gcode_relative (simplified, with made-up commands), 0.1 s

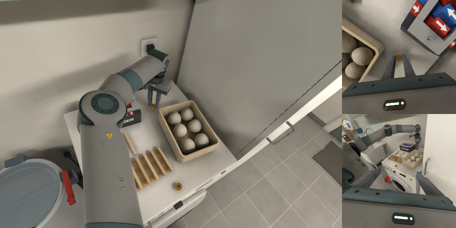R 363 -315 341, 23 87 -43, 85 -40 -34, 128. L 790 233 42, 0 0 -100, 39 92 0, 25. Base. Camera 241 261 701, 59 -14 -79, -4 -99 14

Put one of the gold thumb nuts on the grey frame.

T2 G91 G1 X-4.0 Y14.5 Z17.8 A0.0 B-0.1 C2.7 S12.0
